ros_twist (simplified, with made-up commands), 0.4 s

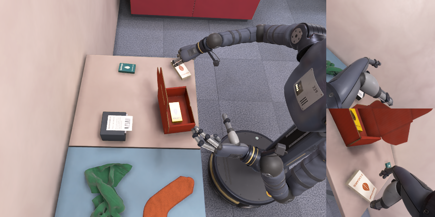R 529 -379 85, 20 -42 -88, 91 42 0, 80, tips 15 -1 124, 24 94 126, 6 94 125, -10 40 66, -22 39 60. L 523 171 434, 47 -88 9, -87 -48 -13, 96, tips 15 12 123, 24 -105 124, 6 -106 125, -10 -40 66, -21 -39 60. Base. Camera 724 520 1134, -7 -50 -86, -100 3 6

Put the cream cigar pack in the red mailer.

right_twist: {linear: {x: -0.002, y: -0.004, z: -0.015}, angular: {x: 0.00, y: -0.01, z: 0.02}}
right_gripper: {position: 0.080}
right_thumb: {thumb_x: 0.000, thumb_y: 0.000, thumb_z: 0.000}
right_index: {index_x: 0.000, index_y: 0.000, index_z: 0.000}
right_middle: {middle_x: 0.000, middle_y: 0.000, middle_z: 0.000}
right_ring: {ring_x: 0.000, ring_y: 0.000, ring_z: 0.000}
right_little: {little_x: 0.000, little_y: 0.000, little_z: 0.000}
left_twist: {linear: {x: 0.000, y: 0.000, z: 0.000}, angular: {x: 0.00, y: 0.00, z: 0.00}}
left_gripper: {position: 0.096}
left_thumb: {thumb_x: 0.000, thumb_y: 0.000, thumb_z: 0.000}
left_index: {index_x: 0.000, index_y: 0.000, index_z: 0.000}
left_middle: {middle_x: 0.000, middle_y: 0.000, middle_z: 0.000}
left_ring: {ring_x: 0.000, ring_y: 0.000, ring_z: 0.000}
left_little: {little_x: 0.000, little_y: 0.000, little_z: 0.000}
cmd_vel: {linear: {x: 0.000, y: 0.000}, angular: {z: 0.000}}
